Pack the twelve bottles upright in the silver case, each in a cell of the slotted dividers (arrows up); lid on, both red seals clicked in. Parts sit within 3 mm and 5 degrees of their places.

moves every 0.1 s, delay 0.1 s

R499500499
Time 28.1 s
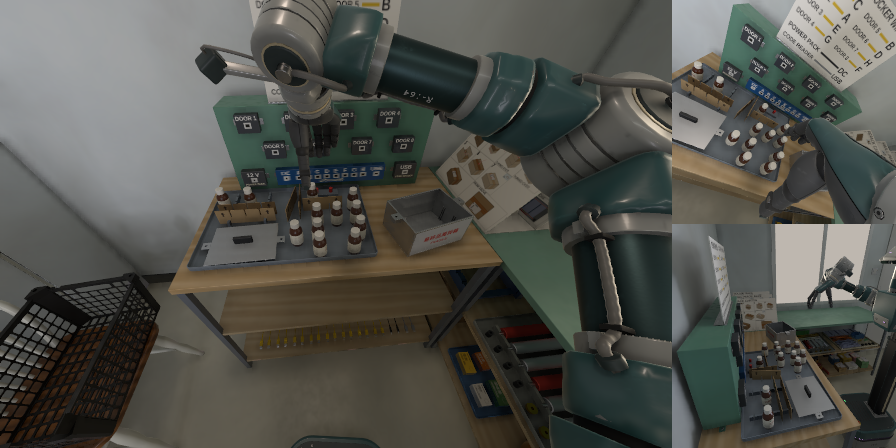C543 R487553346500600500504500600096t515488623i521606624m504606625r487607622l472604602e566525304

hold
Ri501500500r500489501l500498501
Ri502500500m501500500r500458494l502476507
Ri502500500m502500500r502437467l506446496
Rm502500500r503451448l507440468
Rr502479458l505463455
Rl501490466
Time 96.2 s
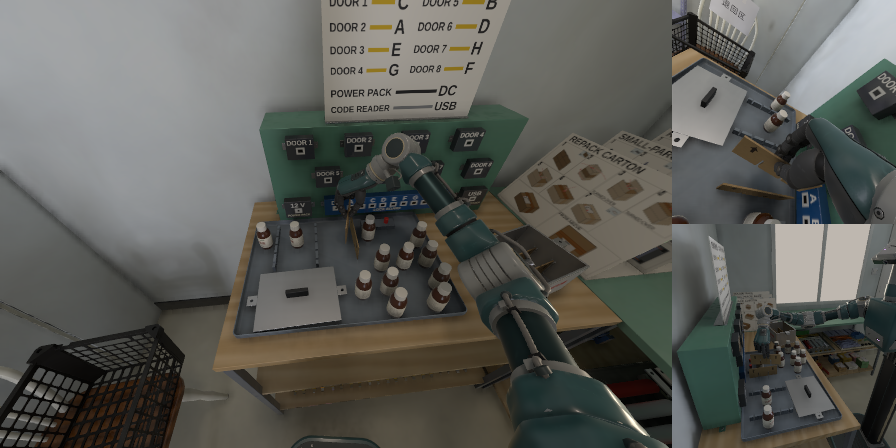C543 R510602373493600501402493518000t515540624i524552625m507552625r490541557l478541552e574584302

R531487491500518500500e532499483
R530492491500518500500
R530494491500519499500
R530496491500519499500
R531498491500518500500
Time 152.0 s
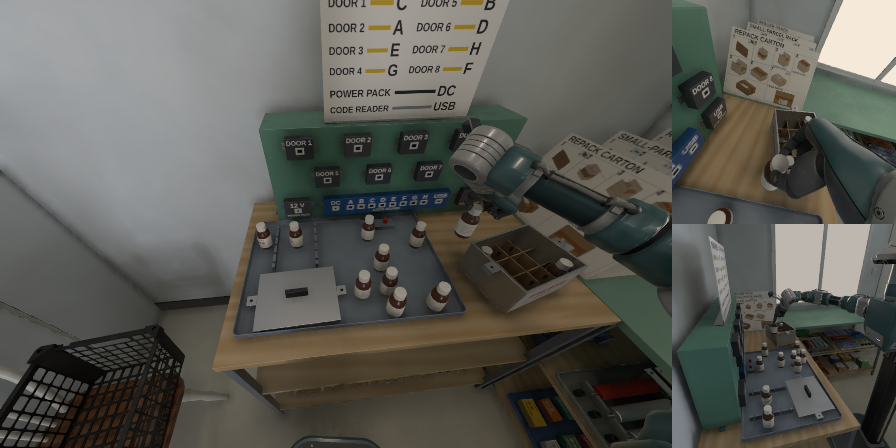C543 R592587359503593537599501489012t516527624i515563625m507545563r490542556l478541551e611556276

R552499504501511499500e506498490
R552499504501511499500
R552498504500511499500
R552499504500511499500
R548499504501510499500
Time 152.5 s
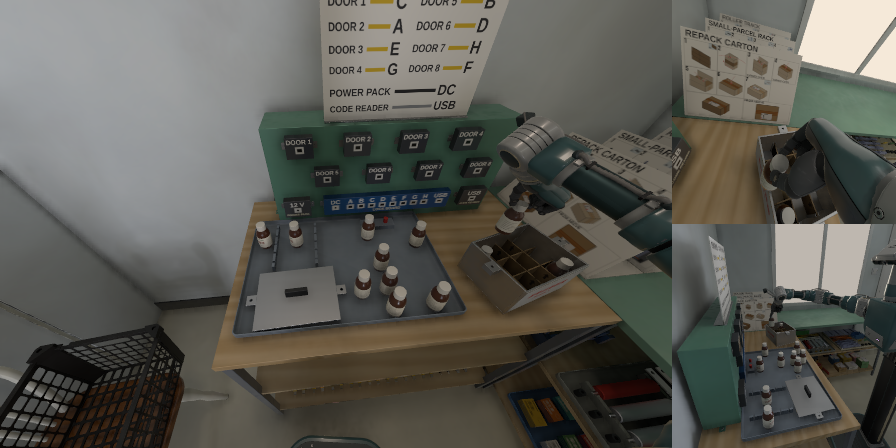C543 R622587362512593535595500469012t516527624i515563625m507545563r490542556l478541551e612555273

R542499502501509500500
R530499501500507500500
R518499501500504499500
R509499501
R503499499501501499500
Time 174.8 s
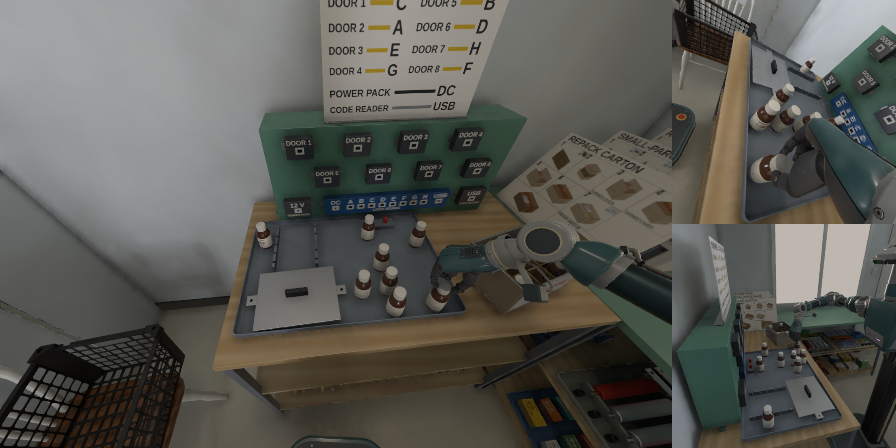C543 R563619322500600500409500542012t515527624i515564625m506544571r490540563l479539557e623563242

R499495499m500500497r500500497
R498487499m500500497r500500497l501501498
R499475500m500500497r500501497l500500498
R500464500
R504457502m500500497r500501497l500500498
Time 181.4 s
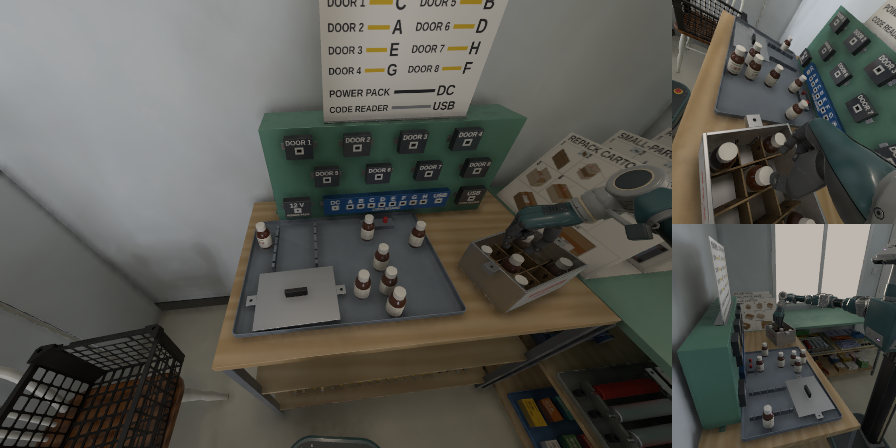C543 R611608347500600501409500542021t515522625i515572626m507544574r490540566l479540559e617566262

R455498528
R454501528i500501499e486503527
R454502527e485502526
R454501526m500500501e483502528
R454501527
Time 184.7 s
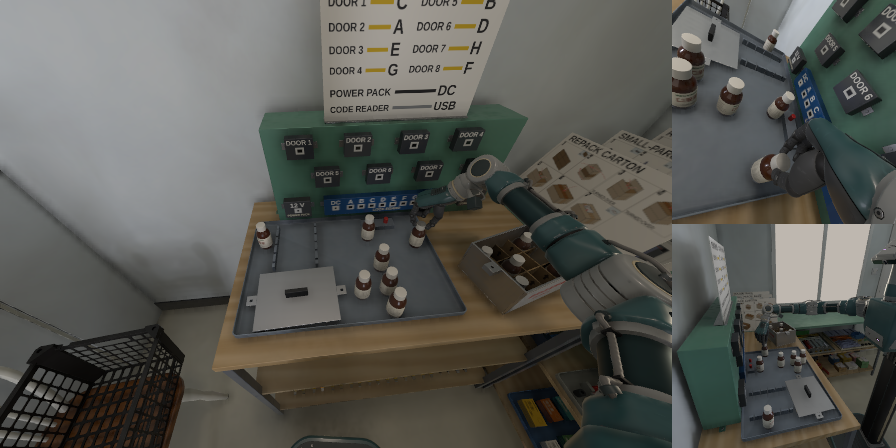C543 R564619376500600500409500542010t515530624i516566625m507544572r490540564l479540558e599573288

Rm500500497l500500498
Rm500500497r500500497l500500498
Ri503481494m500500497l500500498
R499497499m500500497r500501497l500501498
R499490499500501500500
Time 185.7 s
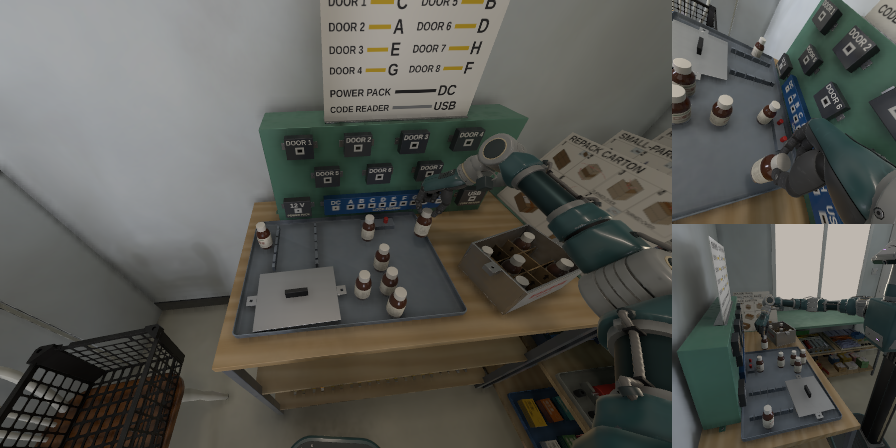C543 R567600374500600500414500551010t515530624i515566625m507544563r490541557l478542552e603566285

R527461474500510500500e523482474
R534472467500510500500r500501499
R537484462500510500500
R539492461500509500500
R540496461499508500500
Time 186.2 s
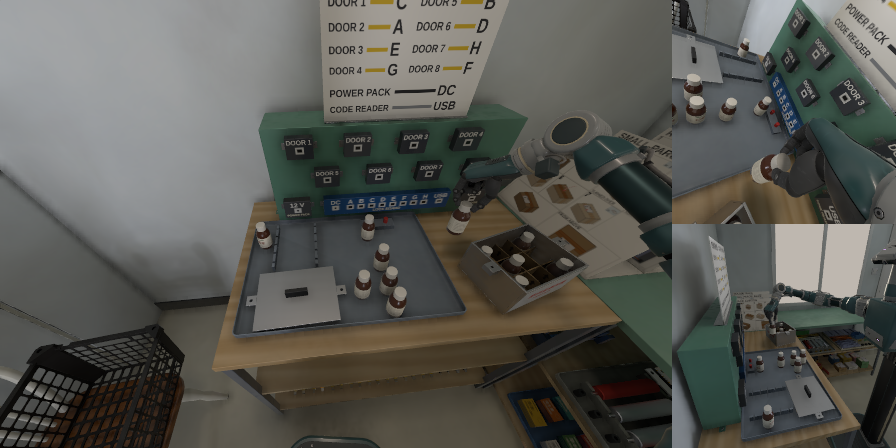C543 R585587357500600501425500566011t515530624i515566625m507545563r490543556l478542551e616561265

R539498461499507500500
R536499464500507500500
R532500468500506500500
R523499477499505500500
R514499485
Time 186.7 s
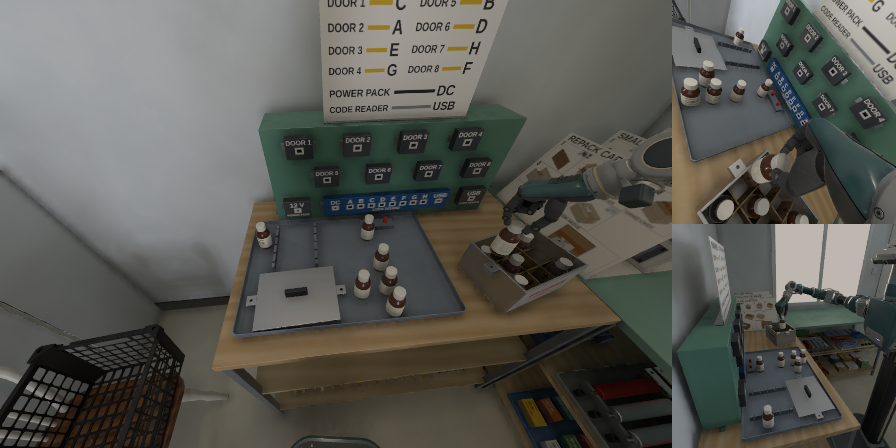C543 R603587341500600500433500574011t515530624i515566625m507545563r490543556l478542551e622559247

R506499492500501500500
R502499496
hold
hold
hold
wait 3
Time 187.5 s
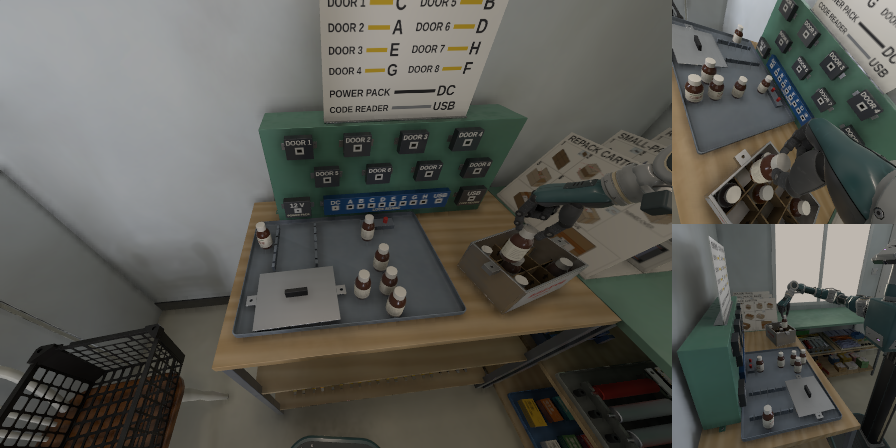C543 R606588338500600500434500576011t515530624i515566625m507545563r490543556l478542551e623558242

hold
R499506498
R499515498
R499524498501500500500
R499528498
R499532498
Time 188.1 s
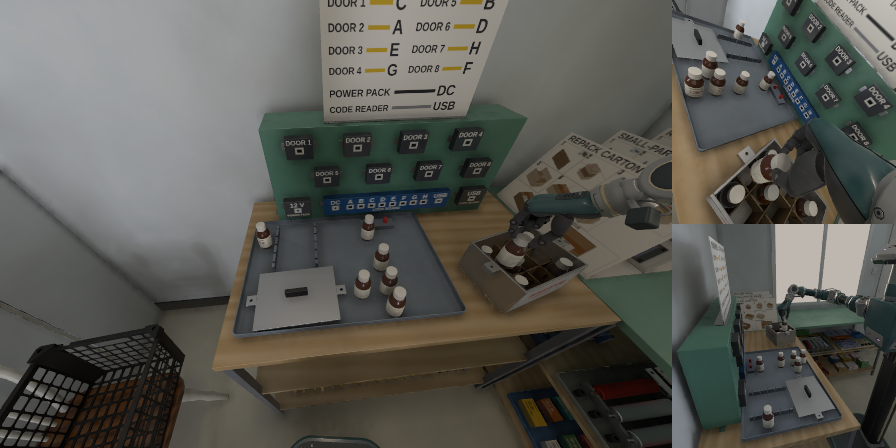C543 R606597338499600501434499576011t515530624i515566625m507545563r490543556l478542551e623559240

R498532498
R498532499
R499530499
R499524499
R499517499
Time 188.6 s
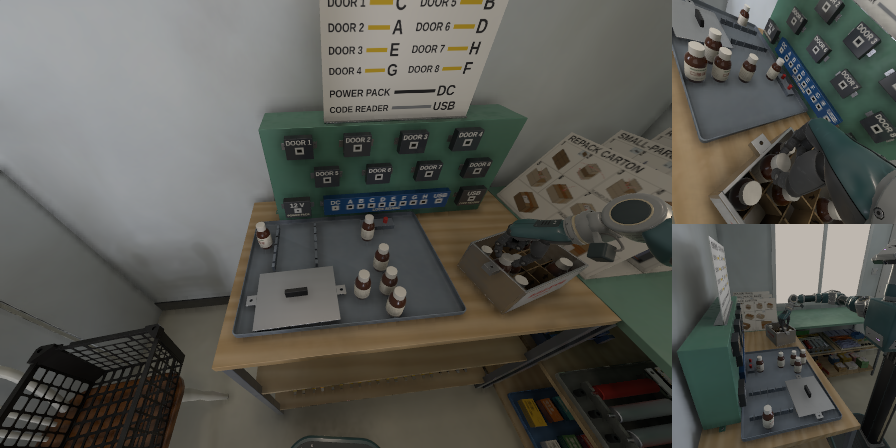C543 R606614338499600500434499576011t515530624i515566625m507545563r490543556l478542551e623561239

R499512499
R499509498
R499505498
R499501499
hold
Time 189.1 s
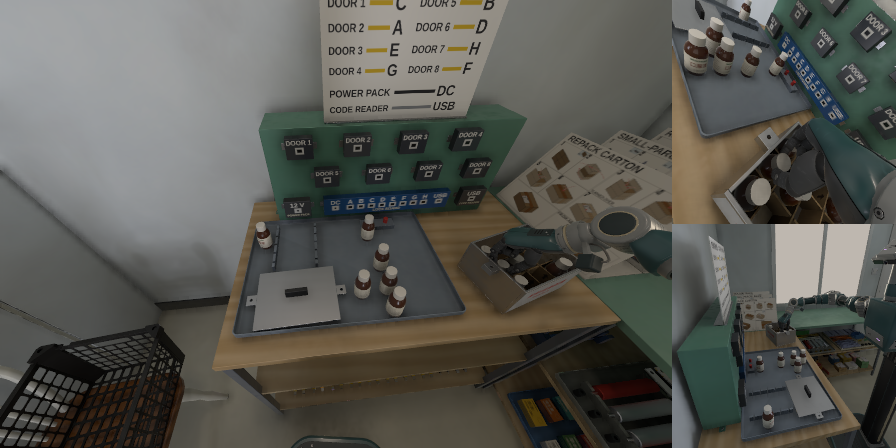C543 R606618338499600501435499576011t515530624i515566625m507545563r490543556l478542551e623561240

hold
hold
R499499499
hold
hold
hold
R499499499
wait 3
Rt501514496i503485496
Rt500504499i501496499
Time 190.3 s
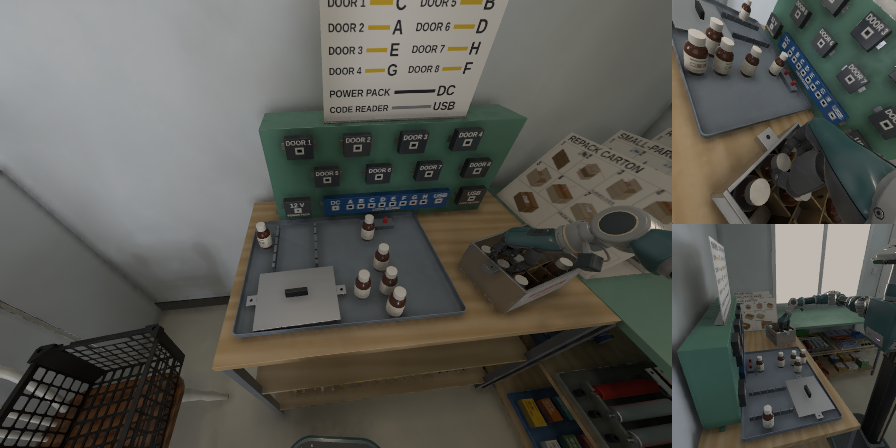C543 R606618338499600501434499576011t515530624i515566625m507545563r490543556l478542551e623561240

Rt500499500i500501500
Rt500499500i499501500
Rt500499500i499502500
Rt500499500i500502500
hold
Rt500499500i501500500
Ri500499500
hold
R499497499t500498500m500499502r500499502l500499501
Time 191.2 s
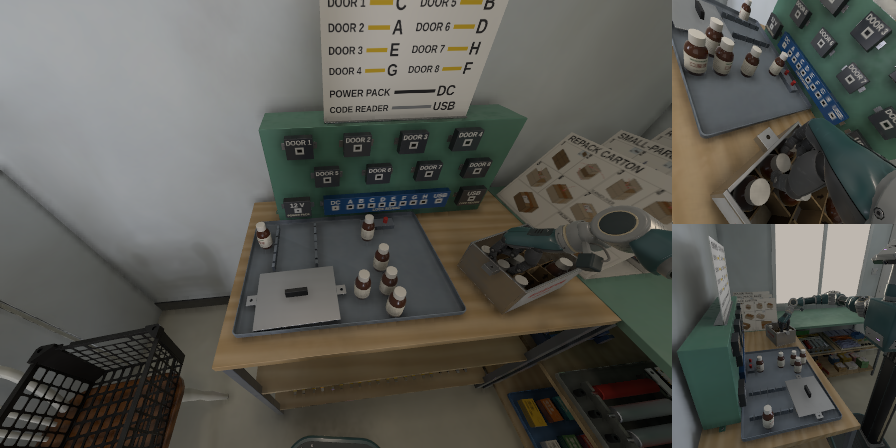C543 R606618338499600501435499576016t515526624i515569625m507545563r490543556l478542551e623561240

R498491499m500499506r500499504l500499503
R496484499t500498500i500501500l501498505
R489477499m499500506r500499506l501499503
R480476498t500496500i500504500m499500505l501498504
R467481497t500495500i500505500m500499504r500499505
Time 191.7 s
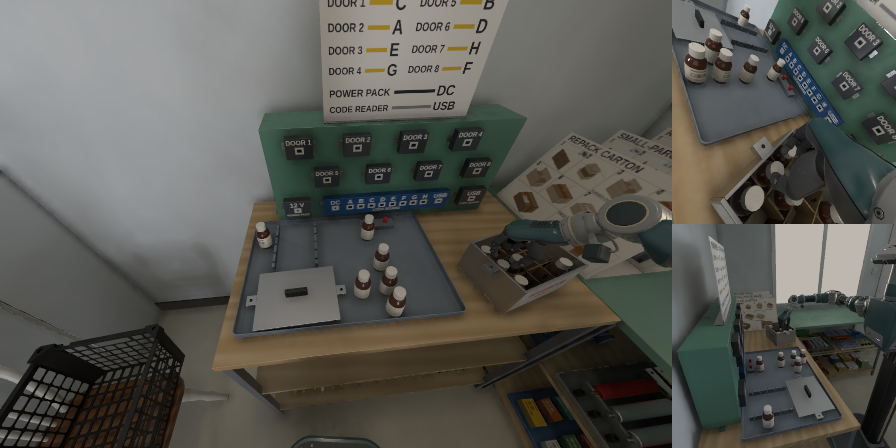C543 R602609337499600501435499576019t515523624i515571625m506544571r490541563l478540556e623560239

R456488497m500500502r500500502l501499503
R449495497m500500502r500500502l500500502
R447500497
R447502496
R447501496500500500500
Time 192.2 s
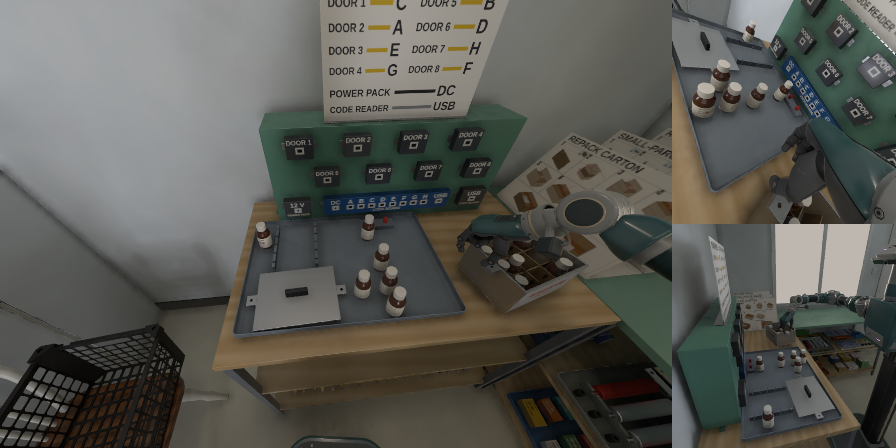C543 R576607336500600501435499576025t515519624i515575625m506543574r490540566l478539560e623562243

R448501496
R447501496e495505522
R447501496499499500500
R448501497
R452501497
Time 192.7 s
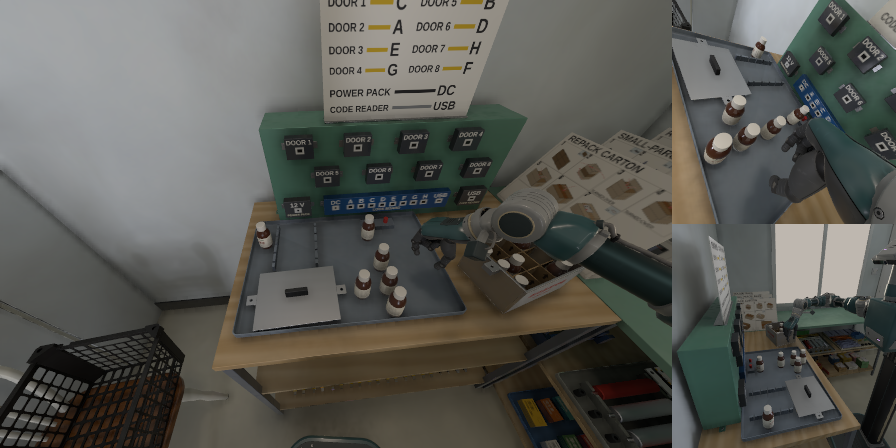C543 R548608334500600500434500575025t515519624i515575625m506543574r490540566l478539560e620566256

R458501496
R470500497
R481500498
R490500498
R495500498
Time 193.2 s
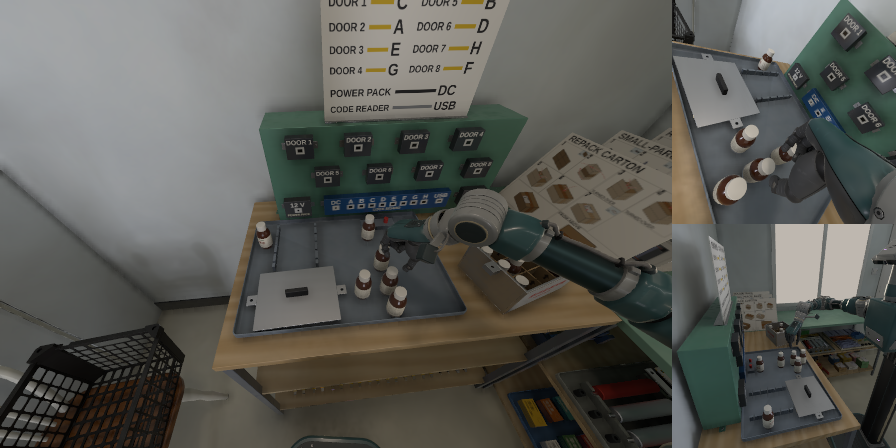C543 R534608333500600500434500575025t515519624i515575625m506543574r490540566l478539560e616569266

hold
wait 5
R499501499
R499506499
R499513499500500499500
R499517499
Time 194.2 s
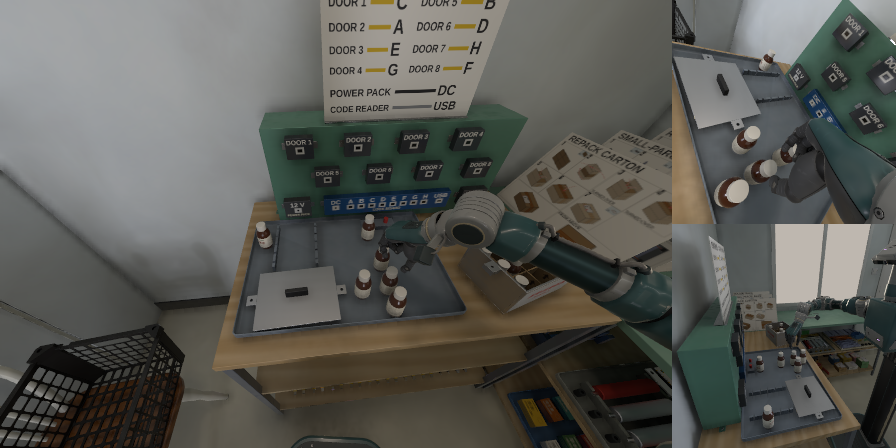C543 R534610333500600500434500575025t515519624i515575625m506543574r490540566l478539560e615570266

R499518499t500503500i500498500
R499516499t500505500i500495500
R499513498
R499507498t500504500i500495500
Rt500503500i500495500
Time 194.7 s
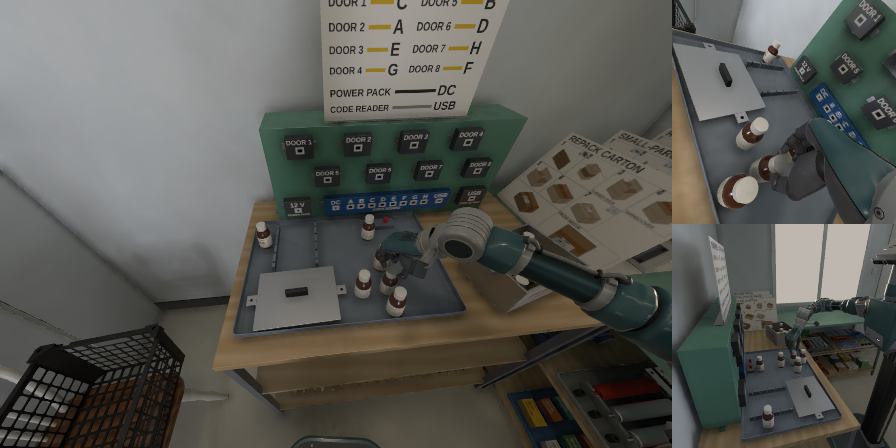C543 R534619333500600499434501575018t515524624i515571625m506543574r490540566l478539560e615573265

Rt500503500i500495500
Rt500503500i500495500
Rt500504500i500499500
Rt500503499i500496499
Rt501511497i502488496m500500498r500500498l501500498
Rt502518494i503480493m500500497r500500497
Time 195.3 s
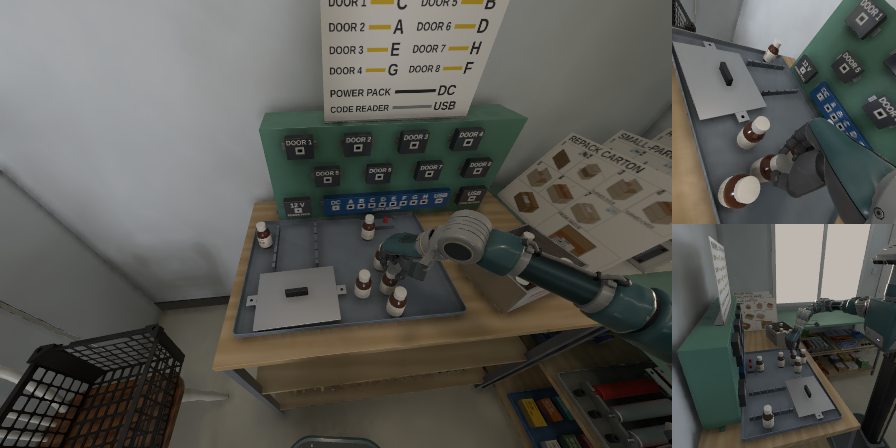C543 R534619333500600500434501575013t515527624i515566625m506543574r490540566l478539560e615573265

R499500500t502520494i503479493m500500497l501500497
Rm500500497r500500497
Rm500500497r500500497l501500497
Rm500500497r500500497
Rm500500497r500500497l500500498
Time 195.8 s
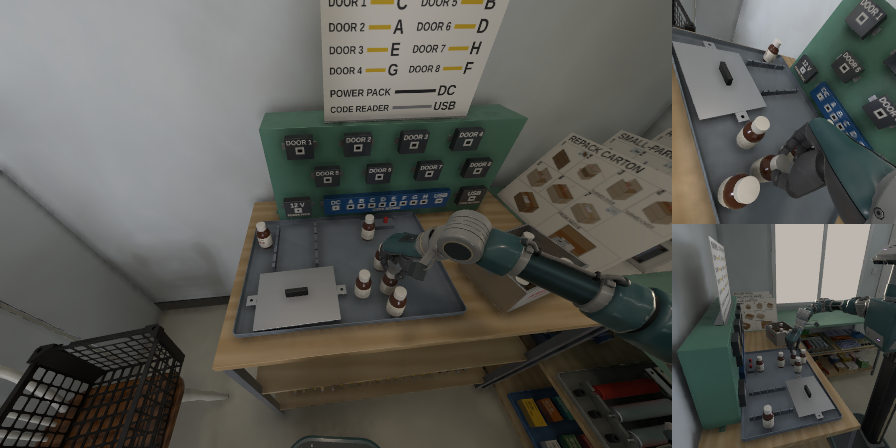C543 R534619333500600500434501575011t515528624i515564625m506544569r490540561l479539555e615573265

Rm500500497r500500497l500500498
R500495499
R500487499m500500497r499501498l500501498
R500474500501501500500
R500462500
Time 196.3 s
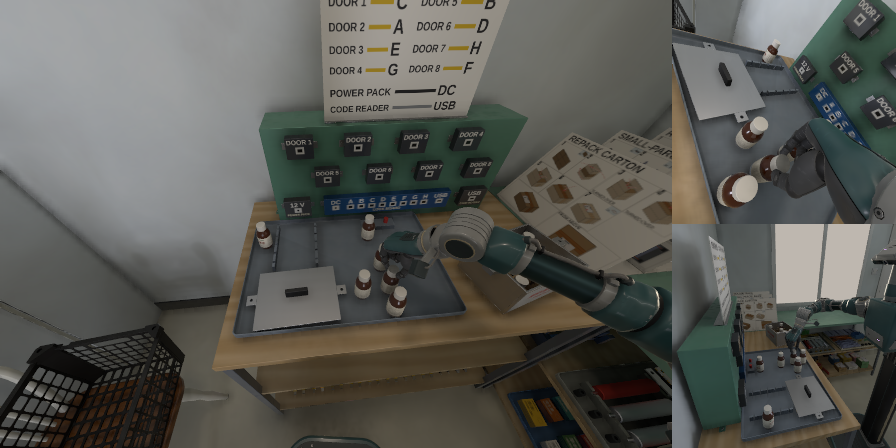C543 R534615333500600500434500575011t515528624i515564625m507544565r490541558l479540552e615571265

R507456500500501500500m500501498r500501499l500501499
R517455502e506481493
R528459504500502500500
R537467505r500501499l500501500
R544477505500501500500
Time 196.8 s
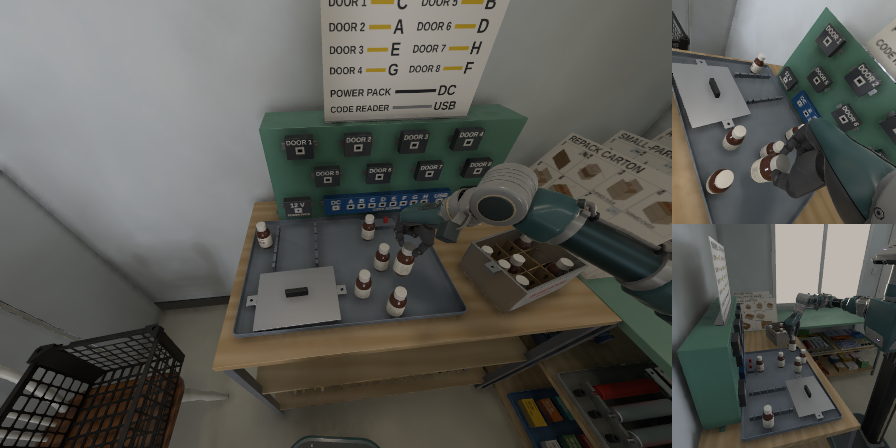C543 R544593335500600500436500577012t515528624i515564625m507545562r490542557l478541551e619563260

R548484506500501500500
R549489506500502500500
R549493506
R550497506500501499500
R551499506500501499500
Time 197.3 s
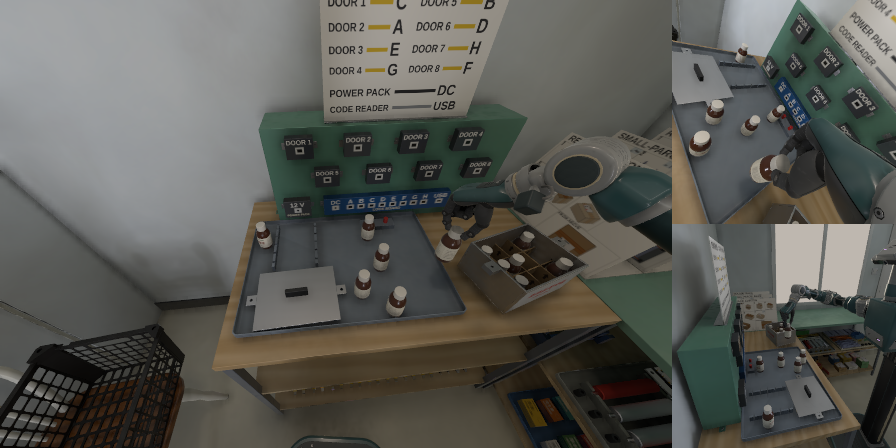C543 R570587339500600500438500578012t515528624i515564625m507545562r490542556l478542551e622560249

R550500506500502500500
R550499506
R550499506500501499500
R550499506500501499500e500498503
R550499506e499498505
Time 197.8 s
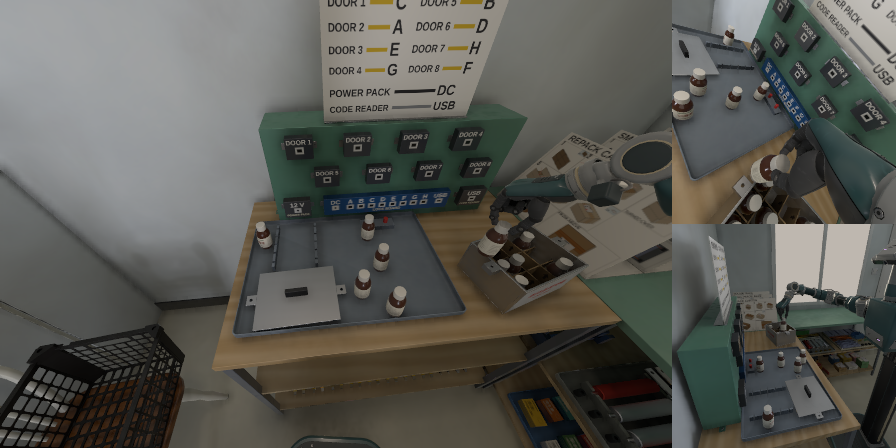C543 R599587343500600500440500580012t515528624i515564625m507545562r490542556l478542551e622560247

R550499506500501500500e498500510
R547500506500502500500e497501513
R543499505
R534499504
R522499502
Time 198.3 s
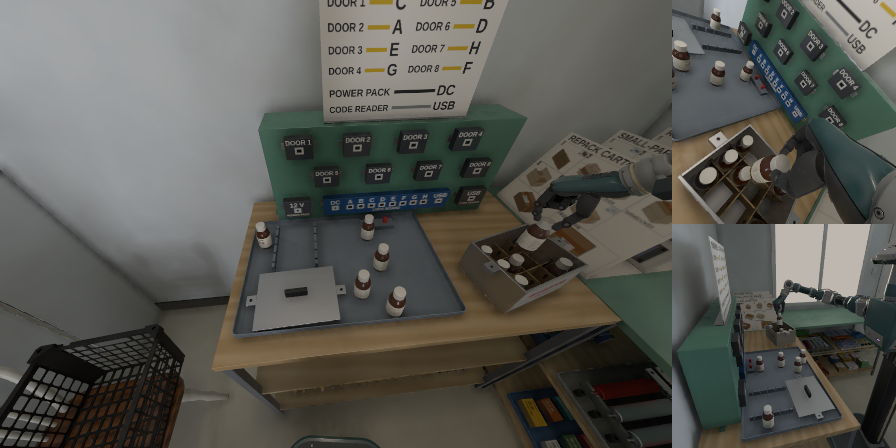C543 R625587346499600500441499581012t515528624i515564625m507545562r490542556l478542551e621560253

R512499501500501499500
R505498500
R501498499
hold
R499498499500500499500
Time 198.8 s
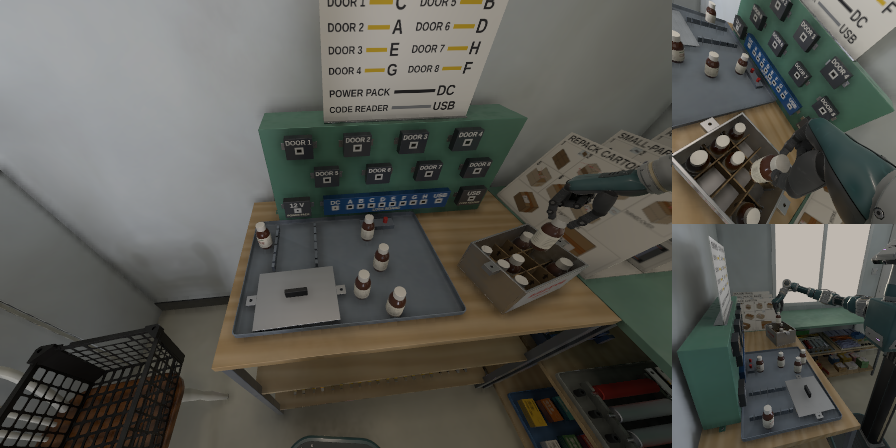C543 R630587347500600500442500581012t515528624i515564625m507545562r490542556l478542551e620560255

hold
R498499499
hold
hold
Rt501520494r500501500
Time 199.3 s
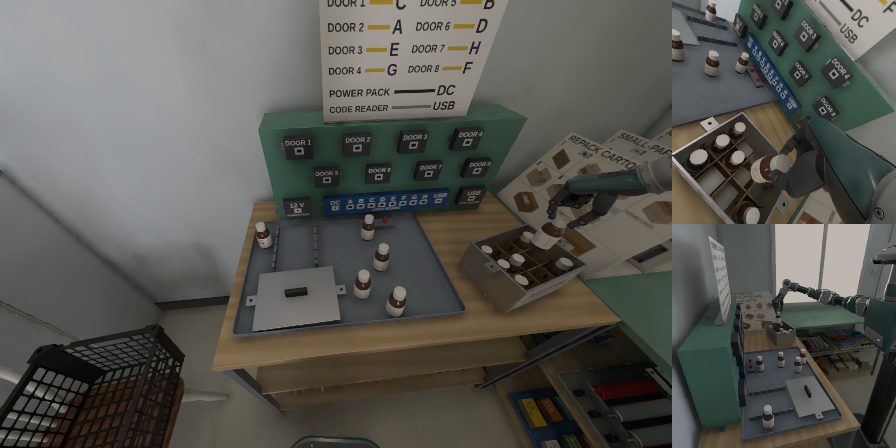C543 R630587347501600500442501581012t515528624i515564625m507545562r490542556l478542551e620560255

hold
hold
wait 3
R498498498
hold
hold
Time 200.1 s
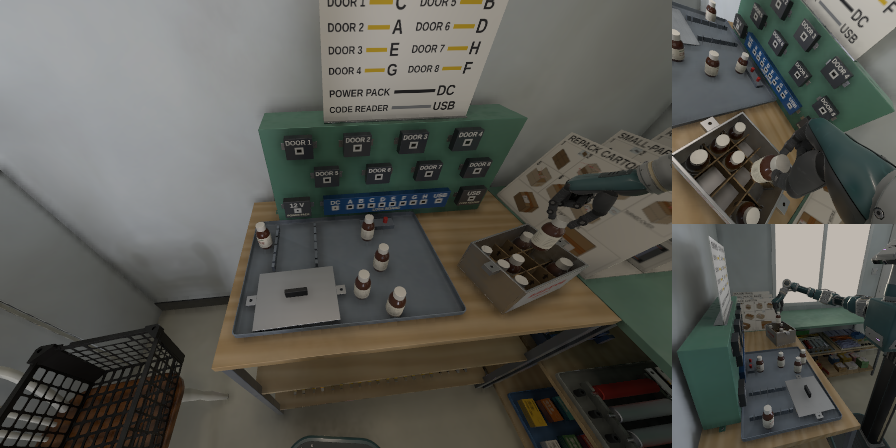C543 R630587347501600500442501581011t515528624i515564625m507545562r490543556l478542551e620560255

hold
R498506499
R498515498
R499524498
R499528498
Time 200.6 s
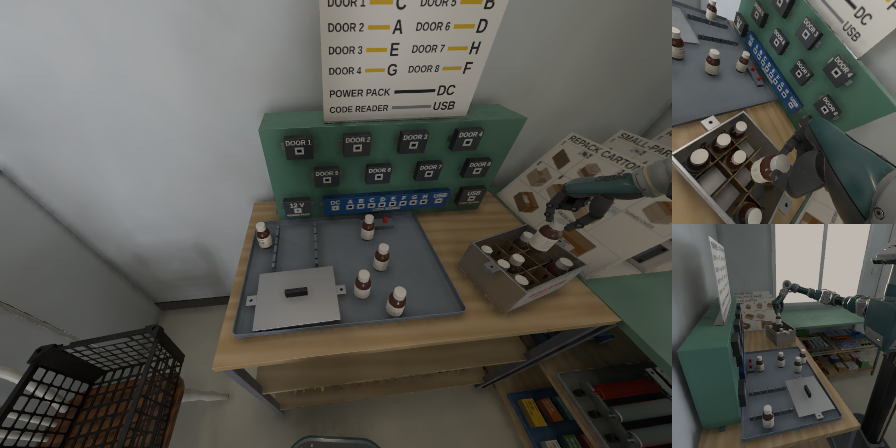C543 R630592347501600500442501581011t515528624i515564625m507545562r490543556l478542551e621561253

R498531498
R498532498
R499531498
R499529499
R499523499
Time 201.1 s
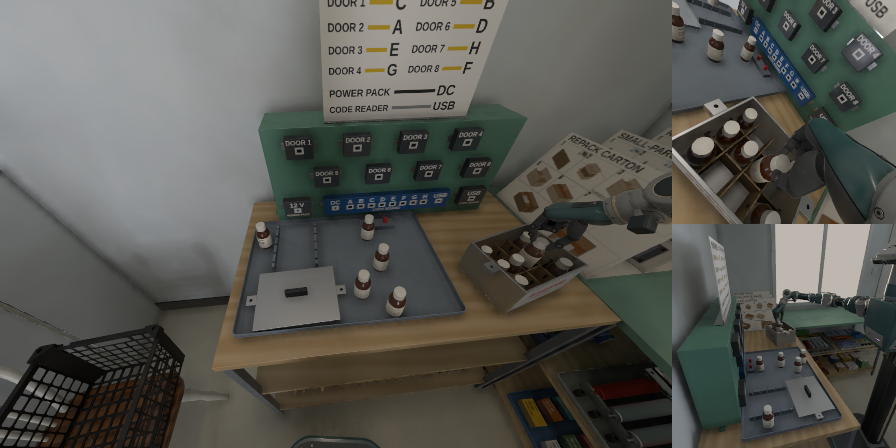C543 R630608347500600500442501581011t515528624i515564625m507545562r490543556l478542551e621565251

R499517499
R499512498
R498509498500500499500
R498504499
hold
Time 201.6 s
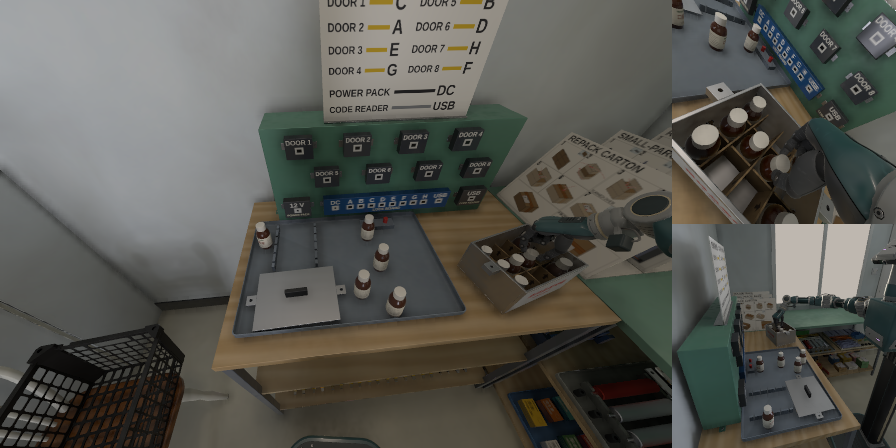C543 R630618347501600500442501581011t515528624i515564625m507545562r490543556l478542551e621567251

R499500499
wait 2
Rt501510497i502490497
Rt500499500i500499500
Ri500501500
Rt500499500i500502500
Rt500499500i500502500
Rt500498500
Ri500501500
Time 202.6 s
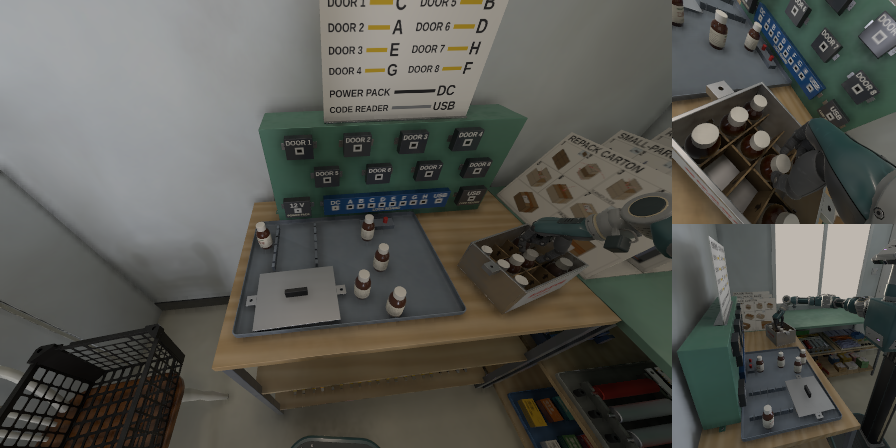C543 R630618347501600499442501581017t514525624i515568625m507545562r490543556l478542551e621567251

Rm500500502r500499501l500499501
Ri500501500m500499506r500500503l500500503
Ri500501500m500498507r500498506l501498505
R498494499i500501500m500499507r500499503l500499503
R498486499i500501500m500499504r500497504l501498504
R494478499501501500500m500500502r500498503e502492500
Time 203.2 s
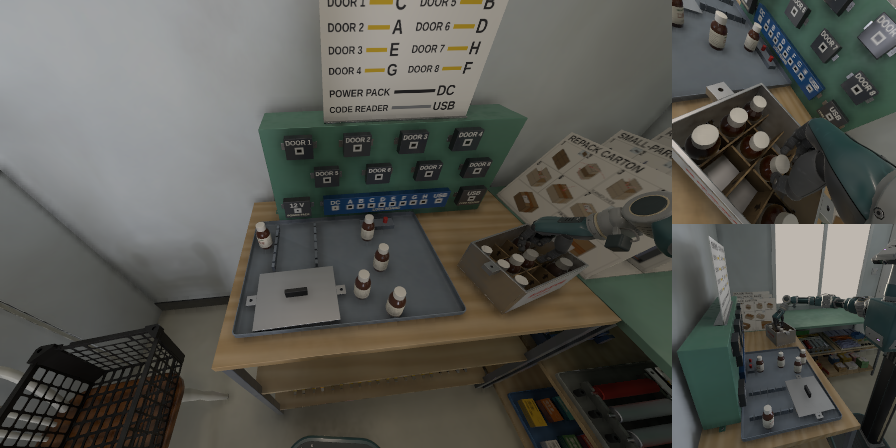C543 R630616347501600500442501581017t514524624i515570625m507543571r490541562l478540556e621567251

R486474500m500500502r500499503l501499503
R473477501500501500500t501495500i500504500r500500502
R459486502500502500500m500501502
R450493503500502500500t500496500r500501501
R447498503
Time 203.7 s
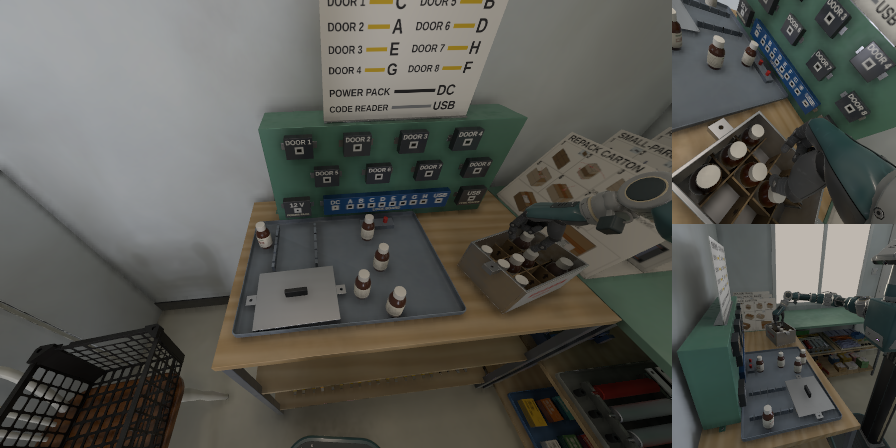C543 R613606348501600500444501583024t515520624i515574625m507543574r490540565l479539559e622563248

R446500503500501501500i500501500
R446501503500502501500
R446501503
R446501503500501500500e497501511
R446501502500502500500
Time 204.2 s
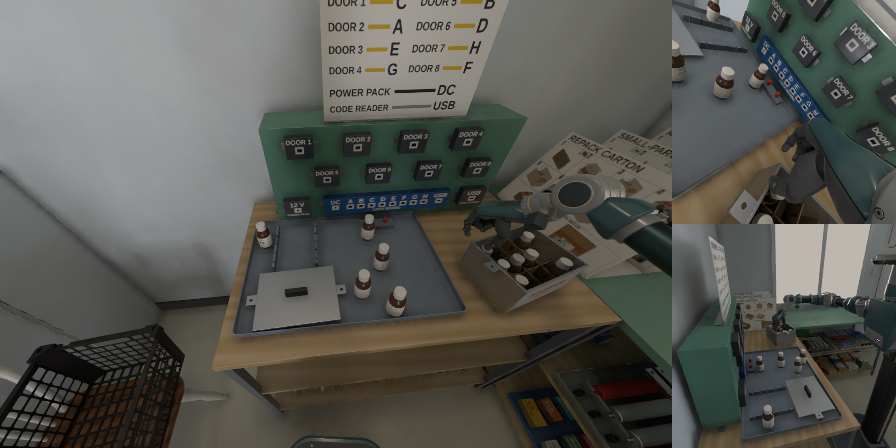C543 R585607350501600500446501584025t515519624i515574625m507543574r490540566l479539559e621565252

R446500503
R446501503
R446500503501501500500
R446500502501502500500
R445500502500502500500
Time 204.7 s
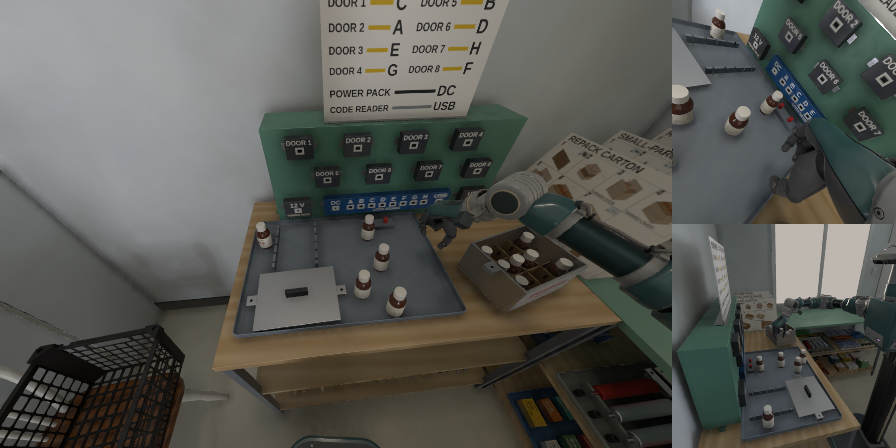C543 R556608352501600500449500586025t515519624i515575625m507543574r490540566l479539559e616568264

R448501502e484504530
R452501503500501501500
R462500502
R474500500500501500500
R485500499
